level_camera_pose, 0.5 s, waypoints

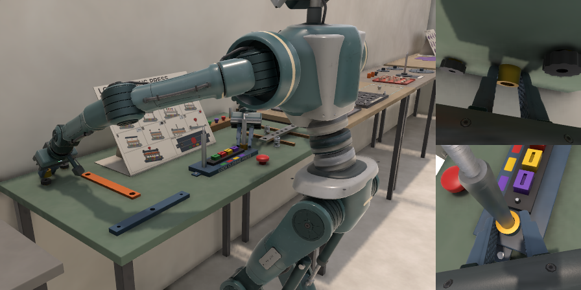R 92 467 1357, -12 70 -70, -99 0 17, 29. L -536 485 1152, -55 71 45, -63 0 -78, 26. Base. Camera 502, 0 33 94, 100 0 0
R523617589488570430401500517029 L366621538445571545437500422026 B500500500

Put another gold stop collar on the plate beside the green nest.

R524612593488570430401500517035 L369616538447571547433500426000
